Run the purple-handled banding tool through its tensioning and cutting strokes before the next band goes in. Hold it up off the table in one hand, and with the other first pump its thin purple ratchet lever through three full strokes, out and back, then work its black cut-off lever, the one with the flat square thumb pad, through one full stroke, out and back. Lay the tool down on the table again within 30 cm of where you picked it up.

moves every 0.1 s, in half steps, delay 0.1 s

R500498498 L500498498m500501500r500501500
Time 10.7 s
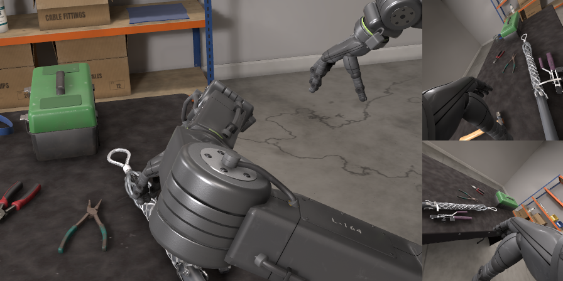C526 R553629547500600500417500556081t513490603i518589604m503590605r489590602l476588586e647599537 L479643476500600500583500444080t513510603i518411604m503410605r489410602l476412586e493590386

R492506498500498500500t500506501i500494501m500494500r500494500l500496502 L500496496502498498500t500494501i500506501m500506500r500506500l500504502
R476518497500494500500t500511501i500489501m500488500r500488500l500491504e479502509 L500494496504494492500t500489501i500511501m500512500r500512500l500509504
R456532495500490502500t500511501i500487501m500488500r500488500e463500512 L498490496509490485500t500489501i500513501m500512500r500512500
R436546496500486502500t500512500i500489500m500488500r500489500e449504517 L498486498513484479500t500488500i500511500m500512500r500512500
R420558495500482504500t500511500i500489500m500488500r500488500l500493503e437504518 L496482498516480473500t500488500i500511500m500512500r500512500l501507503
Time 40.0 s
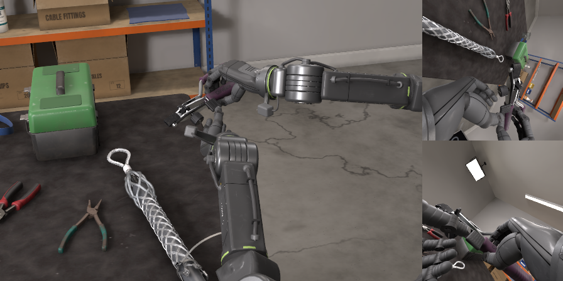C526 R495635564445571544440430538018t513523604i517554605m503553605r490552602l477551592e609633543 L495639547508461592536415461022t513478605i518443605m503443605r490443602l477441592e511657428

L505486522t501490497i499503499m500503499
L503490512t500499500i500502500m500501500
L502492504i500501500
Lt499505501
Lt500499500i500502500m500503500r500502500l500503500
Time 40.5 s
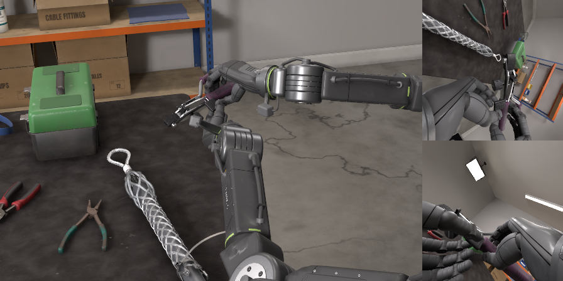C526 R495635564445571544440430538018t513523604i517554605m503553605r490552602l477550591e609633543 L496637552508461592536416461015t513474604i518445605m503445605r490445602l477443592e512654431

Lt500495500i500504500m500505500r500504500l500505500
Rl499500500 L502498496t500495500i500504500m500505500r500504500l500505500
Lt500496500i500505500m500505500r500504500l500506500
Lt500495500i500505500m500506500r500504500l500506500
Li500505500m500506500r500504500l500506500
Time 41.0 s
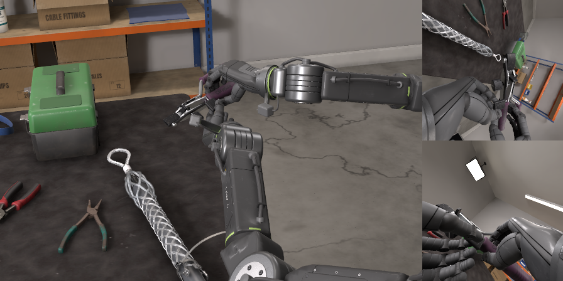C526 R495635564445571544440430538018t513523604i517554605m503553605r490552602l477550591e609633543 L496637552508461592536415461008t513470605i517449605m503450606r490449602l477448592e512654431

Lt500495500i500505500m500506500r500504500l500506500
Lt500496499i500502499m500502499r500507500l500505500
Lt501488496i500505498m501503498
Lt502481492i499508496m501505496r500505500
Lt502481491i499510496m501506496
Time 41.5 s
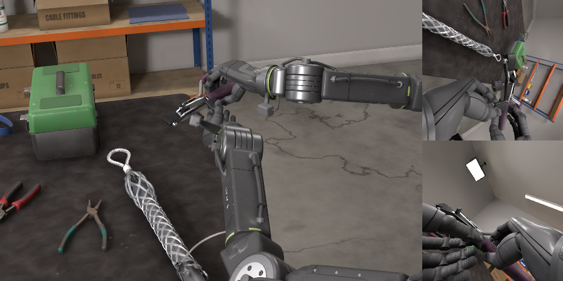C526 R495635564445571543440430538018t513523604i517554605m503553605r490552602l476551591e609633543 L496637552508461592536415461002t513468605i518453606m503454606r490457602l477457592e512654431

Lt502481491i499512495m500508496r500502500l500501500
Lt501482492
hold
hold
L502492492508504494500e492496496
L503484488515512489500e481490487
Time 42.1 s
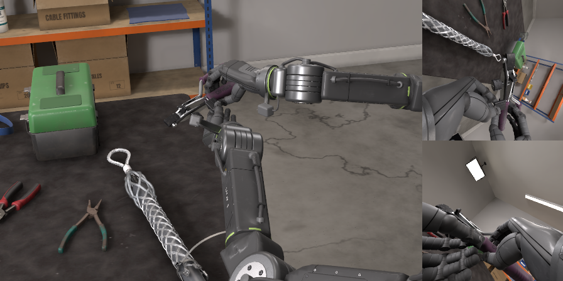C526 R495635564445571544440430538018t513523604i517554605m503553605r490552602l476551591e609633543 L496637552508461592536415461000t513466604i517453605m503454605r490460602l477458592e512654431

L505476478527522478500e466484474
L508468472536532472500e452466463
L506470470538532470500e448452465
L498474472532524474500e467472476
L492480473525516480500e499516490
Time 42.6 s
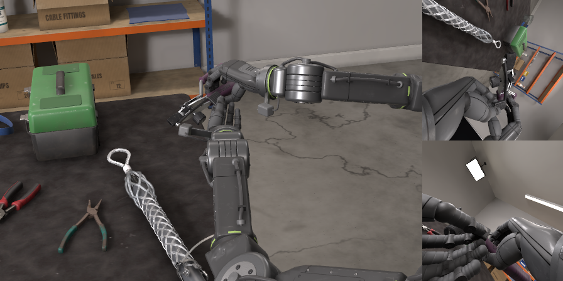C526 R495635564445571544440430538018t512523604i517553605m503553605r490553603l476551591e609633543 L498633549515445582518420443000t513466604i517453605m503454605r490460602l477458592e506650426

L493482476521512483500
L497482476521514483500
L497482476523518481500e549564515
L496480470532524476500e555558519
L492478463540530470500e553544523
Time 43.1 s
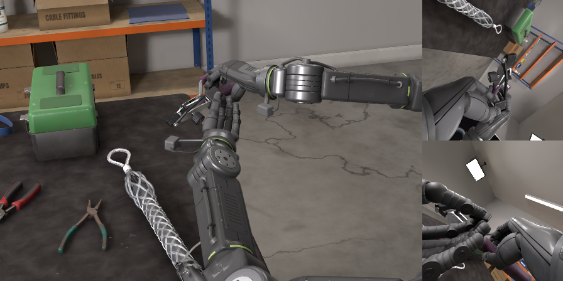C526 R495635564445571543440430538018t513523604i517554605m503553605r490553602l476551591e609633543 L496629545515431571501428430000t513466604i517453605m503455605r490460602l477458592e509656425

L488478461542530469500e545528523
L488480463538526472500e533514520
L490484469531520478500e521504517
L493488476523514483500e513498515
L495492482517510487500e507494510
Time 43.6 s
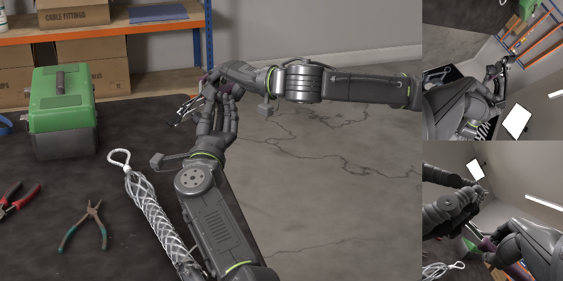C526 R495635564445571543440430538018t513523604i517554605m503553605r490553602l476551591e609633543 L494625538511413548473450417000t513466604i517453605m503455605r490460602l477458592e516662429

L497494484513508491500e503494510
L497494488510508493500e502490508
L497494488508506494500e500492508
L498494492506504496500e500490508
hold
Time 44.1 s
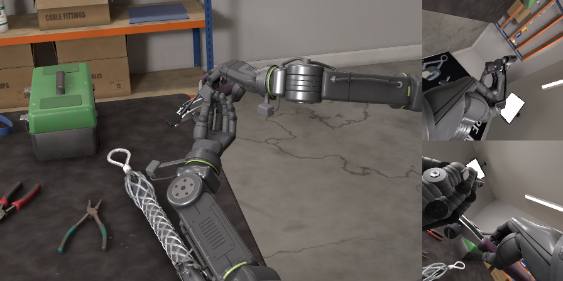C526 R495635564445571543440430538018t513523604i517554605m503553605r490553602l476551591e609633543 L493625536508409541466458416000t513466604i517453605m503454605r490460602l477458592e517661430

hold
Lt500483493m501507497
hold
hold
L504498498496494506500
L508500506487488511500e481494487
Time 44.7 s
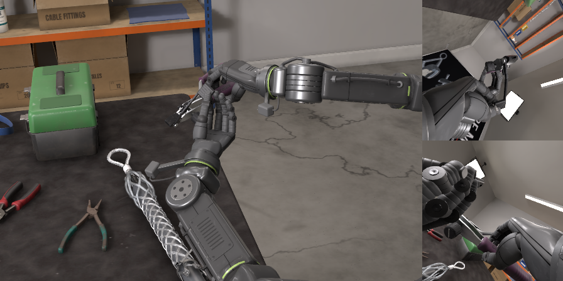C526 R495635564445571543440430538018t513523604i517554605m503553605r490553602l476551591e609633543 L493624535508409540465460415000t513466604i517452605m503454606r490460602l477458592e516661430

L513504517475480520500e465486476
L518510529462470530500e456474473
L520518537450462539500e444452473
L521524543443456547500e427404478
L519528543443454547500
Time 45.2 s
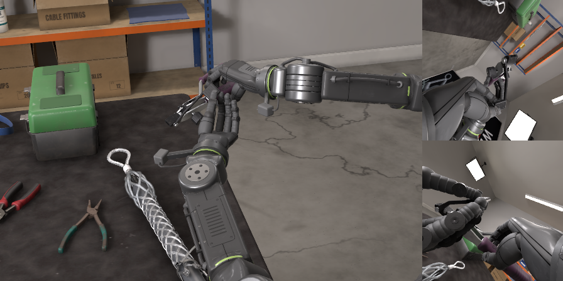C526 R495635564445571543440430538018t513523604i517554605m503553605r490553602l476551591e609633543 L496627542514422561487438423000t513466604i517453605m503454605r490460602l477458592e510658426

L512532537447454545500
L496532526453458541500
L483530517458462537500
L477522511466470530500
L482512507473476522500e549382545
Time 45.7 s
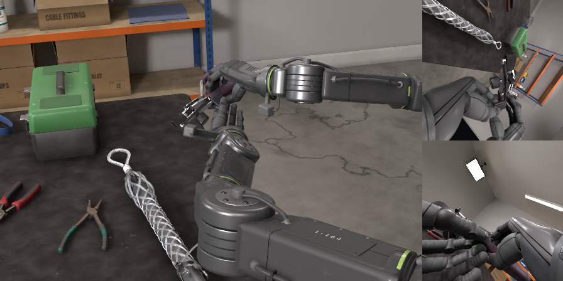C526 R496635564445571543440430538018t511523604i517553605m503554605r490554603l476551591e609633543 L499635550512450586525418449000t512467604i517454605m503454606r490460602l477458592e501625427

L488506503481482515500e550414541
L492502502487488511500t500484493i500510496m501505498e548432535
L494500500492492507500t500493498i500504499m500502500e537456524
Lt500501500i499500500m500499500
Li499499500m500499500r500499500l500499500
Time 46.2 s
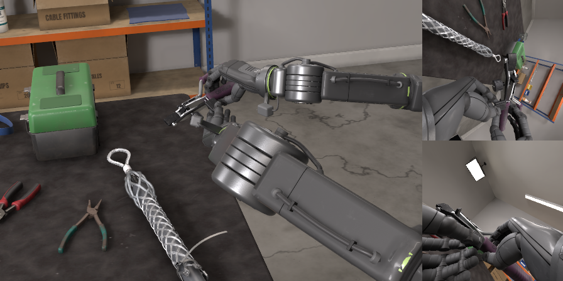C526 R495635564445571544440430538018t513523604i517554605m503553605r490552602l476551591e608633543 L496637552507461592538416461001t513467605i518452606m503454606r490460602l477458592e509607434

Lt500502500i500499500m500498500r500497500l500497500
Lt500502500i500498500m500498500r500496500
Lt500504499i500496499m500495499r500494500l500495500
Lt500509499i500491499m500490499r500486500l500484500
Lt500508500i501493500m500492500r500487500l499487500
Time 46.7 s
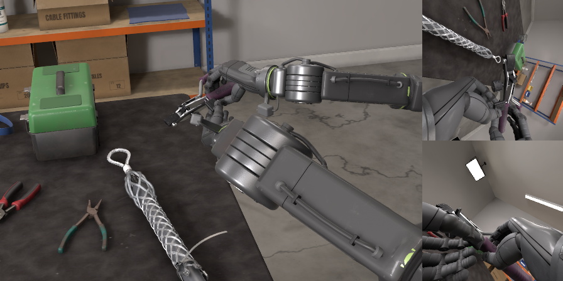C526 R495635564445571544440430538018t513523604i517554605m503553605r490552602l476551591e609633543 L496637552507462592538416462009t513471604i517449605m503450605r490455602l477454592e510605434

Ll500491499
Ll500497499
hold
Lm501500500l500499500
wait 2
L501502484500502500500
